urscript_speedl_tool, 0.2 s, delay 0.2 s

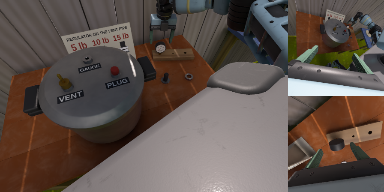R 85 433 612, -1 100 0, 100 1 6, 88. L -280 62 -93, 24 65 72, 95 -31 -3, 110. Base. Head -36 57. Camera 540, 0 84 54, 100 0 0

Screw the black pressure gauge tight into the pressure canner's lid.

speedl(in_tool([0.004, 0.004, 0.098, 0.00, 0.00, 0.00]), a=5) # right
rq_move(52) # right
speedl(in_tool([0.000, 0.000, 0.000, 0.00, 0.00, 0.00]), a=5) # left
rq_move(0) # left
set_base([0.000, 0.000, 0.00])
set_head([0.00, 0.00])
